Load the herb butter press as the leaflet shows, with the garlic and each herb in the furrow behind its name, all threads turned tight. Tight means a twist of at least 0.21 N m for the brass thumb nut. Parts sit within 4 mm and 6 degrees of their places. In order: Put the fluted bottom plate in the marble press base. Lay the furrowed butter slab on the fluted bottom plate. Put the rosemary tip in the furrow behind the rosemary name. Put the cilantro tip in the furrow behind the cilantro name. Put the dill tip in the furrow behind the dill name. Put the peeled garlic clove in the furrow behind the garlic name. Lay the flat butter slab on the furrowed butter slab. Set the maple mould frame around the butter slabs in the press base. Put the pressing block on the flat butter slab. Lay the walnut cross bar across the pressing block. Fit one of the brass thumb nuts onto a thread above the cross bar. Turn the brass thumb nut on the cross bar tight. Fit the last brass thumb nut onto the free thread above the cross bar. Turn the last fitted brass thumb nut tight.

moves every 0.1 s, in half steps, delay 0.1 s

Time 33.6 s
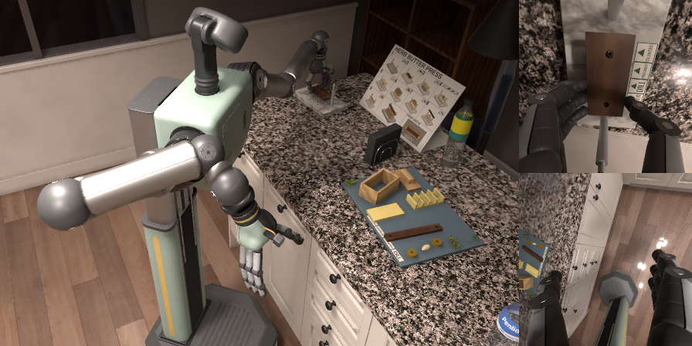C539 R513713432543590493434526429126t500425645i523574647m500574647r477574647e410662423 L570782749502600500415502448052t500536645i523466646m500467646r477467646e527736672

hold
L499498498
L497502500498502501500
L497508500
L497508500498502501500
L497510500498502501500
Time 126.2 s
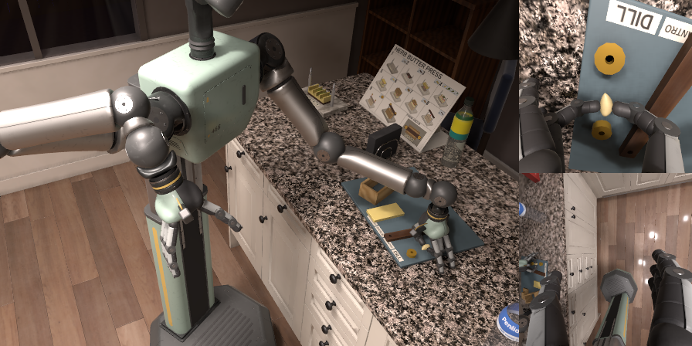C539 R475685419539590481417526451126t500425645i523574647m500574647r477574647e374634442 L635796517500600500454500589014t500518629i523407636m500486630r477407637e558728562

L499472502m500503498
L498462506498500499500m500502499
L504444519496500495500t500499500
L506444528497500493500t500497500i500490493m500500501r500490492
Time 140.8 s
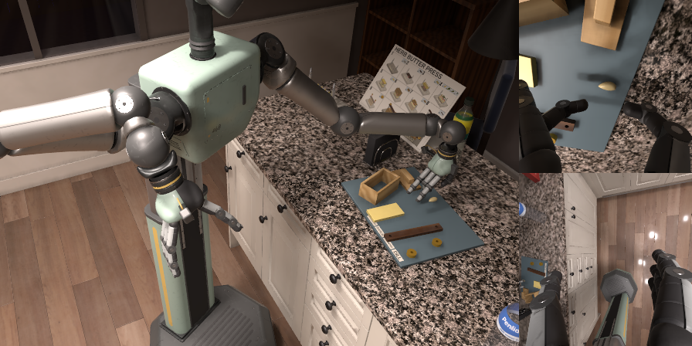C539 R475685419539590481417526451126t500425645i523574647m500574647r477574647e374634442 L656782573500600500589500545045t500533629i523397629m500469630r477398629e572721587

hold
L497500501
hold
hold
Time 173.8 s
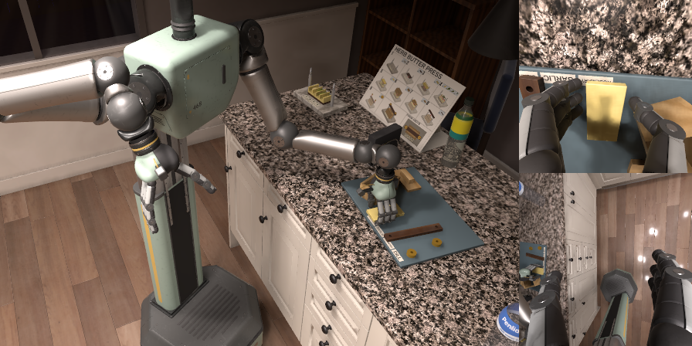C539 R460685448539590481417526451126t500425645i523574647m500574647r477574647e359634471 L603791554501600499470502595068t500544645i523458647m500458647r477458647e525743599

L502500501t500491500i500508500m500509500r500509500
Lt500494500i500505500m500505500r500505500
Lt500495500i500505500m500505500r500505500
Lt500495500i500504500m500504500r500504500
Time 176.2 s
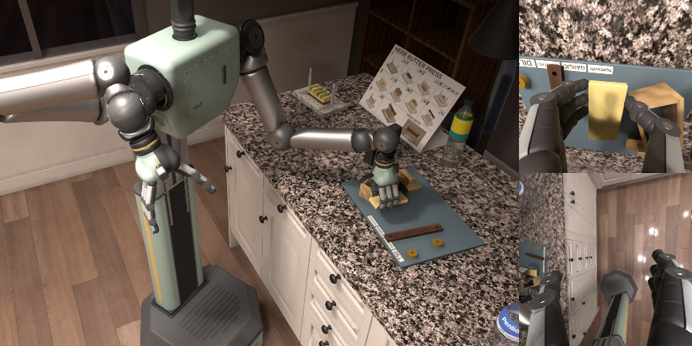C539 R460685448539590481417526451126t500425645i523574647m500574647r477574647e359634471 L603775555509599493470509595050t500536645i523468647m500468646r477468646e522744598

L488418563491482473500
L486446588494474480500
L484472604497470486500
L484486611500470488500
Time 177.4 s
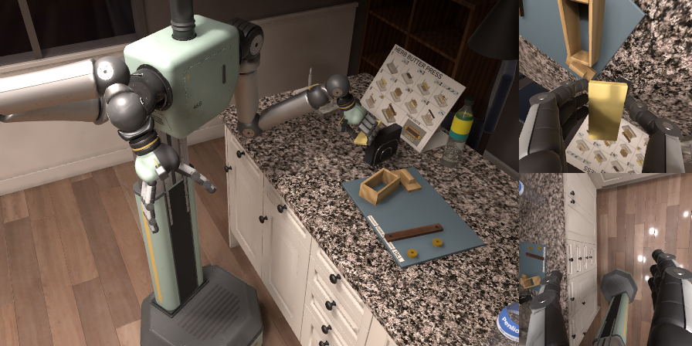C539 R460685448539590481417526451126t500425645i523574647m500574647r477574647e360634471 L595753615548587504430536562050t500536645i523468647m500468646r477468646e495753629

L485494609494470491500
L485492609493470493500
L484492611493472496500
L485492614492470497500
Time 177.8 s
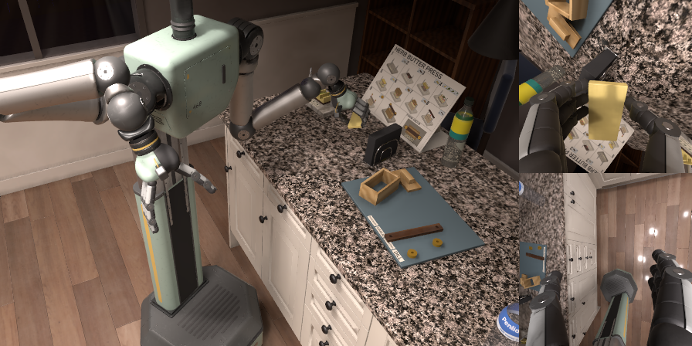C539 R460685448539590481417526451126t500425645i523574647m500574647r477574647e360634471 L592751639552585510421543544050t500536645i523468647m500468646r477468646e489753624

L484494611491470499500
L484496615490470501500
L486496612492472502500
L486494612492472502500
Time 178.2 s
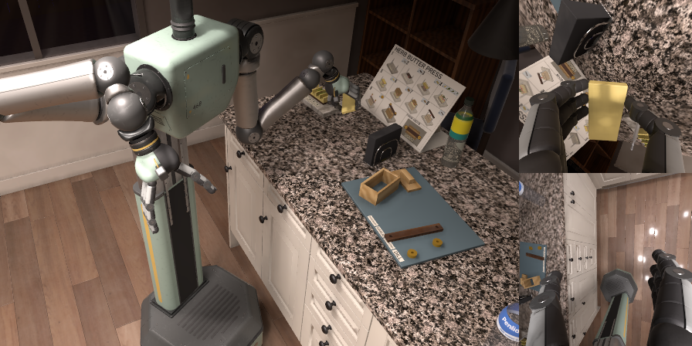C539 R460685448539590481417526451126t500425645i523574647m500574647r477574647e360634471 L588750663550585515414546523050t500536645i523468647m500468646r477468646e496753619

L486494615491470504500
L486494612491470506500
L486494612492468509500
L484496611492468509500
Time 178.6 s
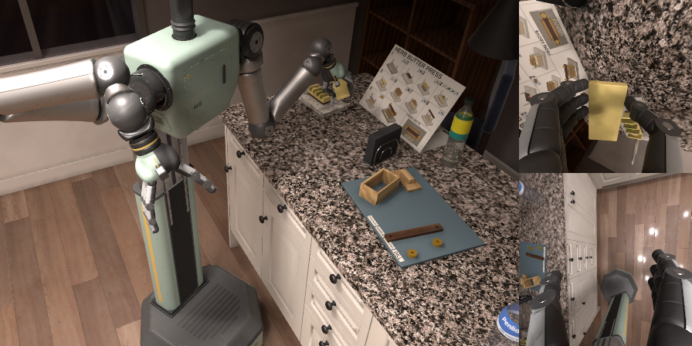C539 R460685448539590481417526451126t500425645i523574647m500574647r477574647e360634471 L585749687543588520410544500050t500536645i523468647m500468646r477468646e507751628

L485496609493470507500
L486494612493470507500
L484496611493470507500
L483504608493470507500
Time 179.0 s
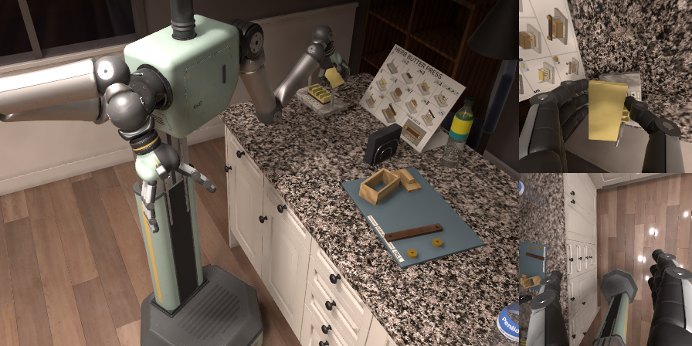C539 R460685449539590481417526451126t500425645i523574647m500574647r477574647e360634471 L582748715531592523411537474050t500536645i523468647m500468646r477468646e515744649

L486516605491470511500
L490542586485476516500
L494570558480484520500
L497590531477492521500
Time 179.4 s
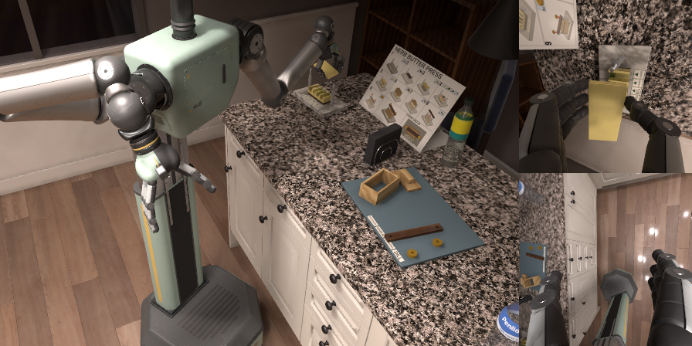C539 R460685449539590481417526451126t500425645i523574647m500574647r477574647e360634471 L579753733519596520415526455050t500536645i523468647m500468646r477468646e518738660

L500592512475498520500
L500574500480500516500
L499550497486500510500
L498522499
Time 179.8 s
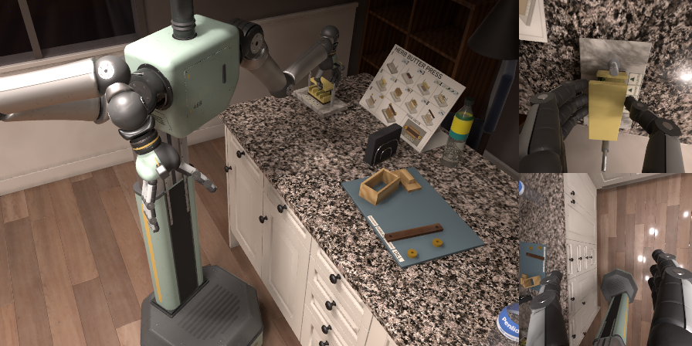C539 R460685449539590480417526451126t500425645i523574647m500574647r477574647e360634471 L579773737503600502414504449050t500536645i523468647m500468646r477468646e525731667

L497504498499500502500
hold
hold
hold
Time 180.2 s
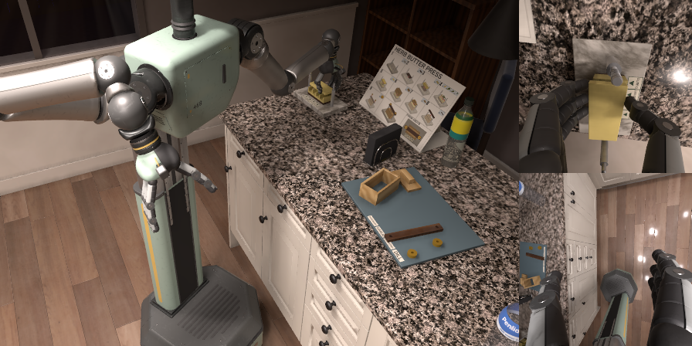C539 R460685449539590480417526451126t500425645i523574647m500574647r477574647e360634471 L579775737501600500414501449050t500536645i523468647m500468646r477468646e525731667

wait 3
L496496500
hold
hold
L498498499
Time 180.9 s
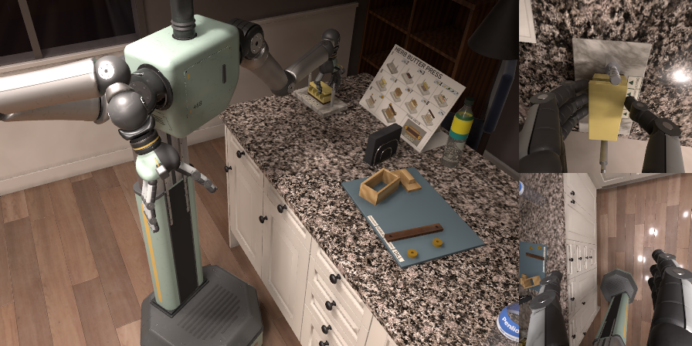C539 R460685449539590480417526451126t500425645i523574647m500574647r477574647e360634471 L579775737501600500414501449050t500536645i523468647m500468646r477468646e525731667

L498500499
L498504496
L496506495
L495504497500498500500
L497504498
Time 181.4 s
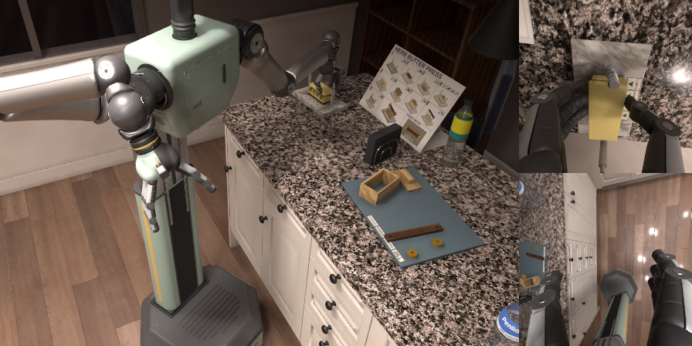C539 R460685449539590480417526451126t500425645i523574647m500574647r477574647e360634471 L578776736501600500414501449050t500536645i523468647m500468646r477468646e524731666

L498506499
L498506499
hold
hold
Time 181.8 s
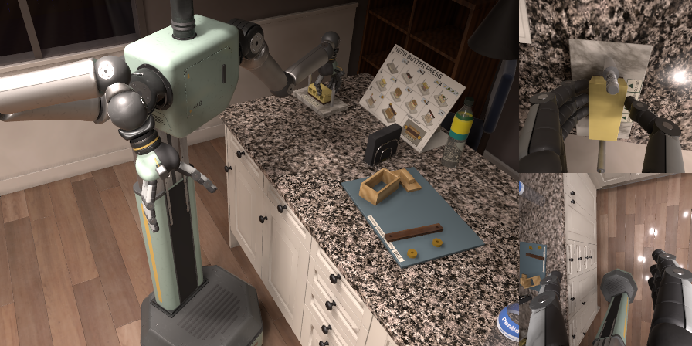C539 R460685449539590480417526451126t500425645i523574647m500574647r477574647e360634471 L578778736501600500415501448050t500536645i523468647m500468646r477468646e524732666

hold
L497498501
L496500502
L496502502
L497500501
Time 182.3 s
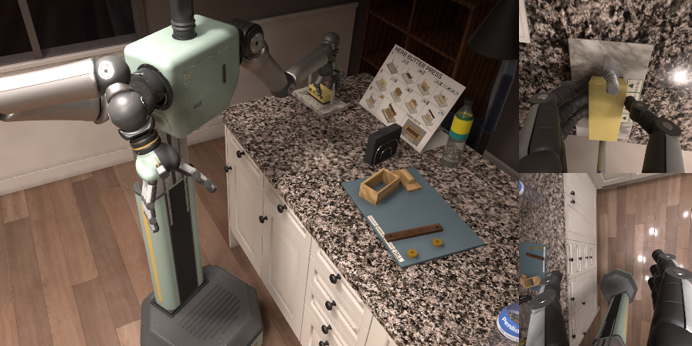C539 R460685449539590480417526451126t500425645i523574647m500574647r477574647e360634471 L578778737501600500415501448050t500536645i523468647m500468646r477468646e524732666

Li500504499m500503500
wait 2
Lt500497500i500502500m500501500r500502500
Lt500499500i500499500m500500499r500500501
Lt500501500m500499500r500499500
Li500499500m500499500
Lt500501500i500499500m500499500r500499499
Lt500501500i500498500m500498500r500498500
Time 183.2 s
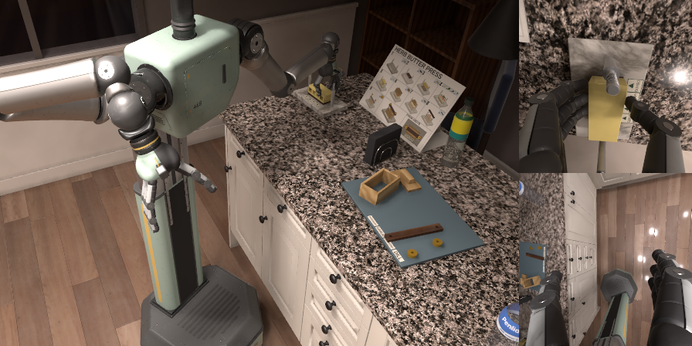C539 R460685449539590480417526451126t500425645i523574647m500574647r477574647e360634471 L578778737501600500415501448054t500538645i523467647m500466646r477467646e524732666

Lt500505500i500495500m500495500r500495500
Lt500510500i500491500m500491500r500491500
Lt500511500i500488500m500489500r500488500
Lt500512500i500488500m500488500r500488500
Lt500509500i500489500m500489500r500489500
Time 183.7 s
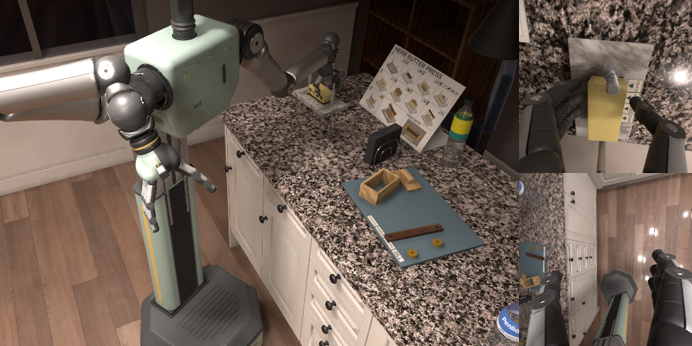C539 R460685449539590480417526451126t500425645i523574647m500574647r477574647e360634471 L578778737501600500415501448072t500547645i523457647m500457647r477456647e524732666

hold
hold
Lt500501500r500499500
hold
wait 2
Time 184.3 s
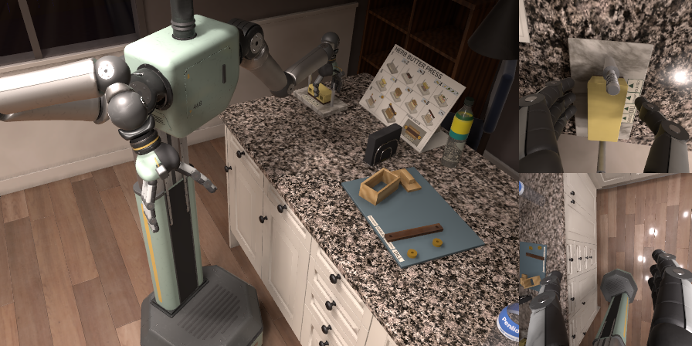C539 R460685449539590480417526451126t500425645i523574647m500574647r477574647e360634471 L578778737501600500415501448087t500553645i523448647m500448647r477448647e524732666

hold
L495488497503500499500
L490470494508500495500
L480444490515500488500
L472420484521500482500
L470410469522496481500
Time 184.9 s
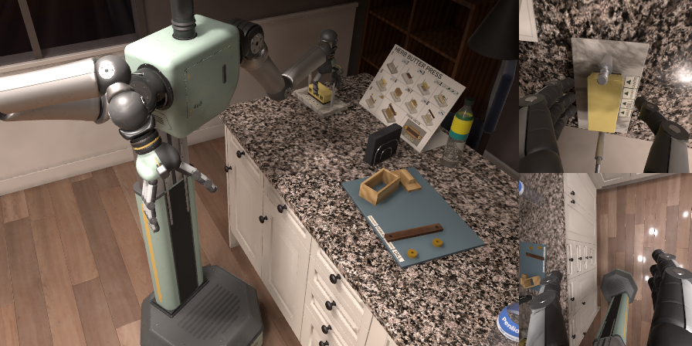C539 R460685449539590480417526451126t500425645i523574647m500574647r477574647e360634471 L576772736506600506415508448088t500553645i523448647m500448647r477448647e520735663

L472414447519488477500
L482434424512480477500
L492464405502474478500
L501488398494470480500
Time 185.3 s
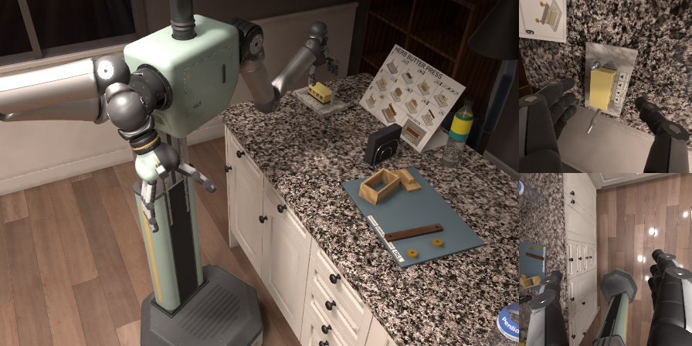C539 R460685449539590480417526451126t500425645i523574647m500574647r477574647e360634471 L571754725521595522422530444088t500553645i523448647m500448647r477448647e509744654

L506502394487470483500e454522461
L508506394485470483500
L507506396485470483500
L509506397485470483500
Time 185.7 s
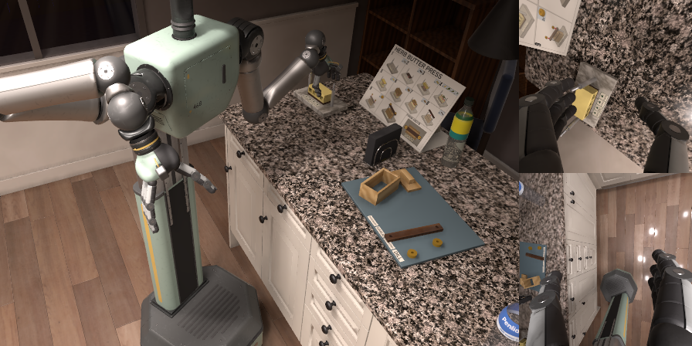C539 R460685448539590480416526451126t500425645i523574647m500574647r477574647e360634471 L573754698530593521445535424088t500553645i523448647m500448647r477448647e496750643

L509506397485470483500
L513508394485470483500
L517510395484470485500
L520510394485468486500
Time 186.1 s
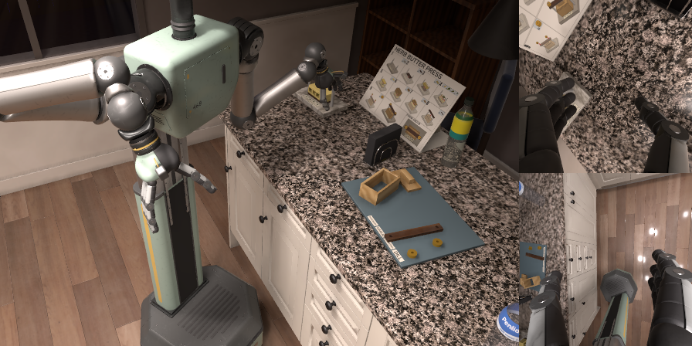C539 R460685448539590480417526451126t500425645i523574647m500574647r477574647e360634471 L575755678536591520465533412088t500553645i523448647m500448647r477448647e488751640

L523508396484468488500
L529510395484468488500
L533512396484468488500
L534514398485468490500
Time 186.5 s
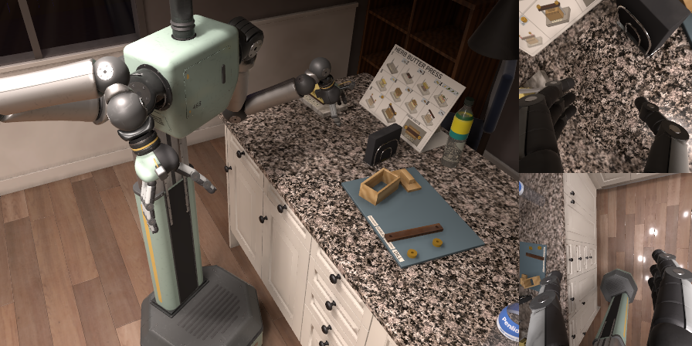C539 R460685448539590481417526451126t500425645i523574647m500574647r477574647e360634471 L580757654540590520491526404088t500553645i523448647m500448647r477448647e481748649

L539514397487466491500
L544514398487466491500
L547516400487466491500
L549516405488468492500
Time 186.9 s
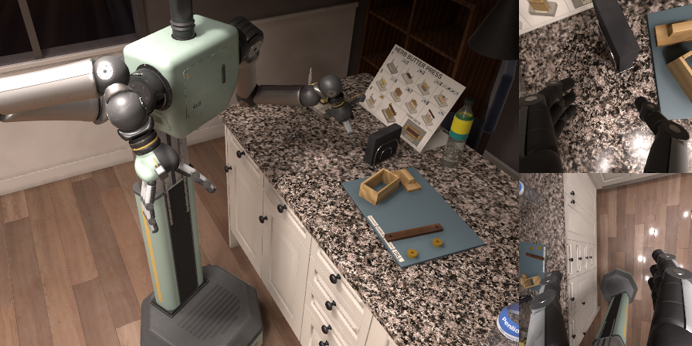C539 R460685449539590480417526451126t500425645i523574647m500574647r477574647e360634471 L588761632541589522517516403088t500553645i523448647m500448647r477448647e497741665

L550514406490468494500
L552512407489466495500
L552512407490466494500
L549514408490468494500
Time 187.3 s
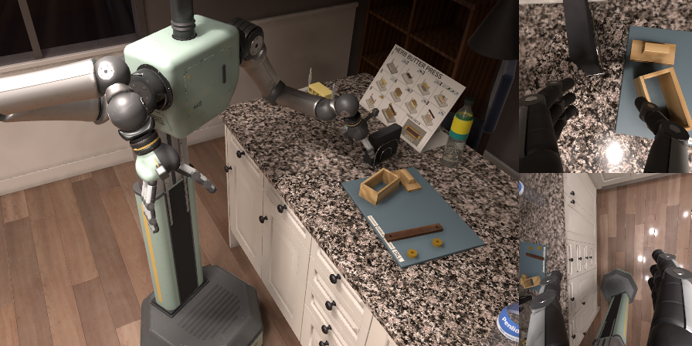C539 R460685448539590480417526451126t500425645i523574647m500574647r477574647e360634471 L599765610538589526542508410088t500553645i523448647m500448647r477448647e521737659

L548514410490468494500
L539512423492472495500
L530508446494480494500
L517506470497490498500
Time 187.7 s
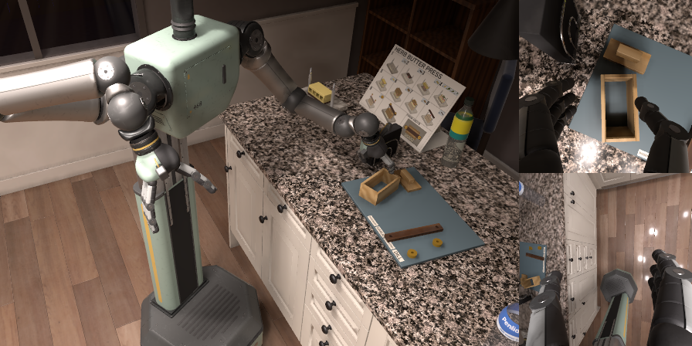C539 R460685448539590480417526451126t500425645i523574647m500574647r477574647e360634471 L610769589536588531564501423088t500553645i523448647m500448647r477448647e538735641

L505500492498496499500
hold
hold
L499500502
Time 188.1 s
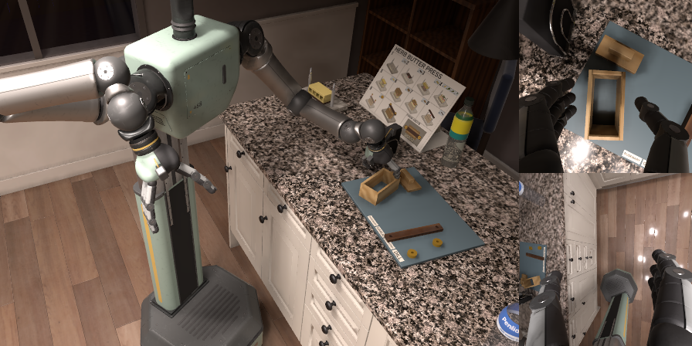C539 R460685448539590480417526451126t500425645i523574647m500574647r477574647e359634471 L611769586535588531566500425088t500553645i523448647m500448647r477448647e539735639

L500510500
L502524501
L501542503
L501556503500498500500
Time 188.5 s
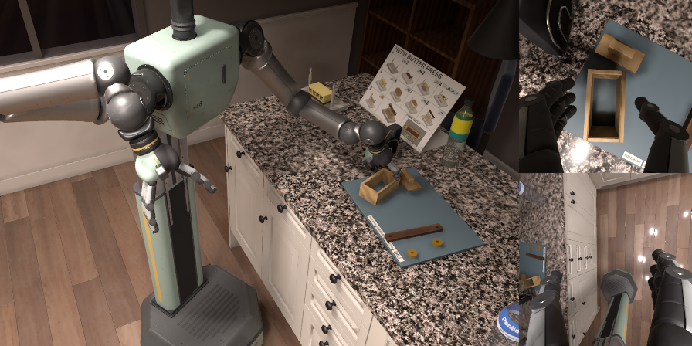C539 R460685448539590481417526451126t500425645i523574647m500574647r477574647e360634471 L611773586535588531566500425088t500553645i523448647m500448647r477448647e538736638

L502554504
L501542503
L499524502
L499510502
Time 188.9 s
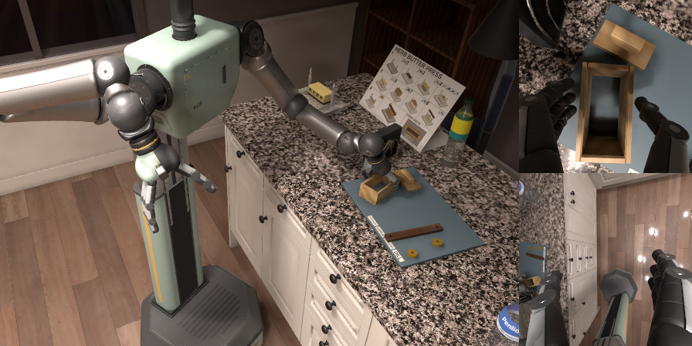C539 R460685448539590480417526451126t500425645i523574647m500574647r477574647e360634471 L612783586535588532567500426088t500553645i523448647m500448647r477448647e536738637

hold
hold
Lt500498500i500501500m500502500r500501500
L499496502t500494500i500505500m500505500r500505500
Lt500491500i500508500m500509500r500508500
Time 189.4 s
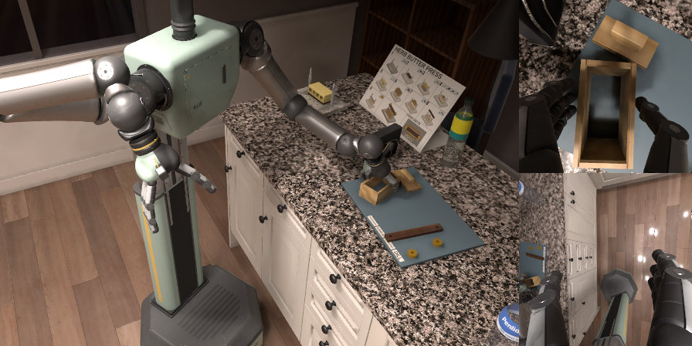C539 R460685448539590481417526451126t500425645i523574647m500574647r477574647e360634471 L612784586535588531567500426084t500552645i523449647m500450647r477449647e535738637

Lt500491500i500510500m500505500r500510500
Lt500493500i500505500m500505500r500505500
Lt500501500i500504500m500505500r500504500
Lt500499500m500504500
Lt500490500i500507500m500506500r500507500
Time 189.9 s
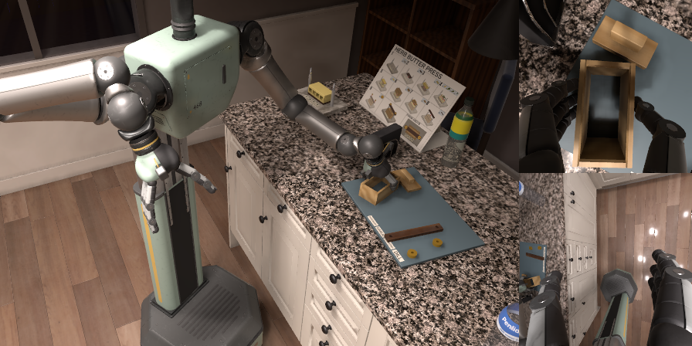C539 R460685448539590481417526451126t500425645i523574647m500574647r477574647e360634471 L612784586535588531567500426072t500546645i523456647m500456647r477456647e535738637

Lt500482498i500508499m500508499r500508499
L499496502497500501500i500508499r500508499
L499480502496500500500t500479497i500512499m500512499r500512499
L497458505492500497500t500480497i500513499r500513499
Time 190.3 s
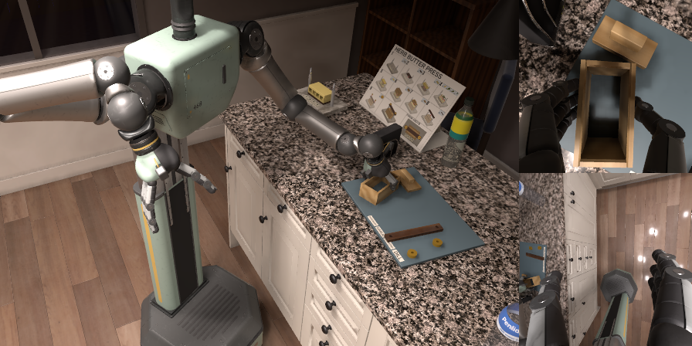C539 R460685448539590481417526451126t500425645i523574647m500574647r477574647e360634471 L612784586535589530567499426069t500545645i523458647m500458646r477458647e535738636

L493432519488498497500t500482498i500512499r500512499
L486418536484496495500t500483498i500511499m500511499r500511499
L479426563487490494500t500484498m500510499
L472448584489484495500i500510499m500509499r500510499e478490564
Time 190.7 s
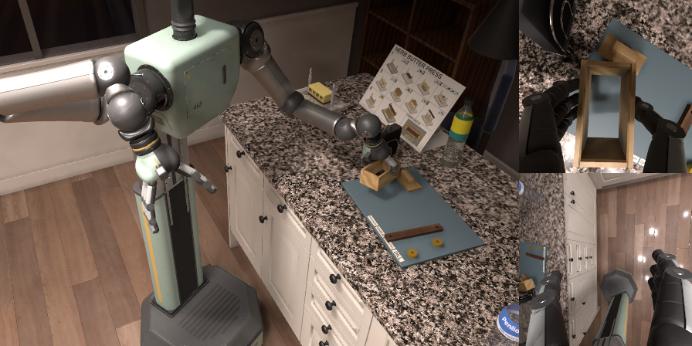C539 R460685448539590481417526451126t500425645i523574647m500574647r477574647e360634471 L610769591537590523568490428069t500545645i523458647m500458647r477459647e533738642

L468468598492480495500t500485498e469488571
L467480604493476496500
L467486604495476497500i500509499r500509499
L465486603496476495500
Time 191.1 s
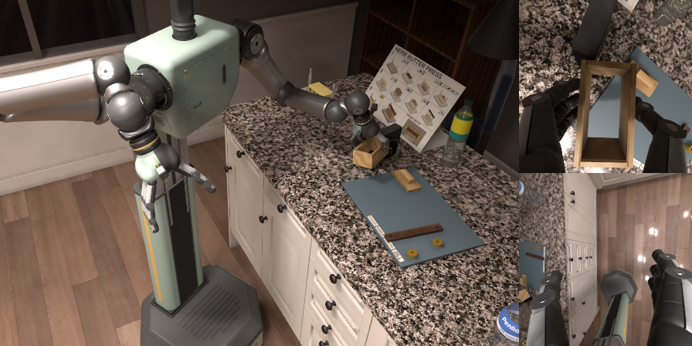C539 R460685449539590481417526451126t500425645i523574647m500574647r477574647e360634471 L602762616537590523579482442069t500545645i523459647m500459646r477459647e523736660

L465486603496476495500
L466486602496476495500
L466488602496476495500t500485499m500508500
L468488603496476495500
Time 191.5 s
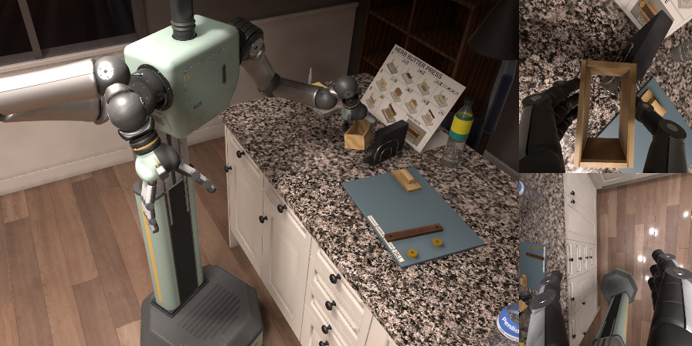C539 R460685448539590481417526451126t500425645i523574647m500574647r477574647e360634471 L596759635536590525587478456069t500546645i523459647m500459646r477459647e513734670

L467486604496476495500
L465486603497476493500
L465486603497476493500
L465488603496476495500
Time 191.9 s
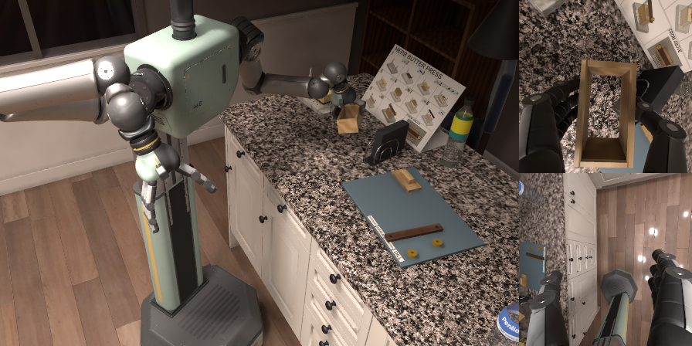C539 R460685448539590481417526451126t500425645i523574647m500574647r477574647e360634471 L589756658536589529592472472069t500546645i523459647m500459647r477459647e499734674

L464488605496476495500
L466488606497476493500
L467488604497478493500
L466488606497476493500
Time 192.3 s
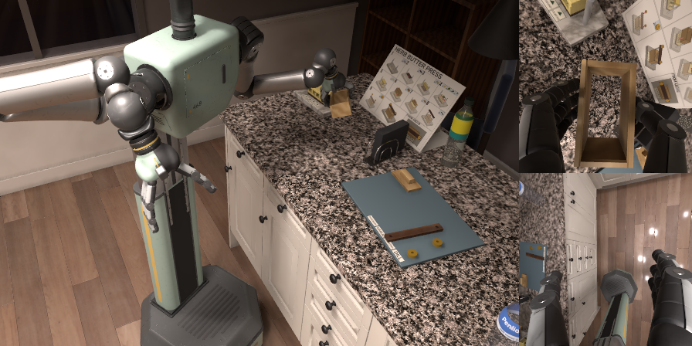C539 R460685449539590481417526451126t500425645i523574647m500574647r477574647e360634471 L582753680535588532594467490069t500546645i523459647m500459647r477459647e489737671

L465490603495476492500
L465490603494476494500
L466490602496476495500e515506488
L467488604497476493500e520504494
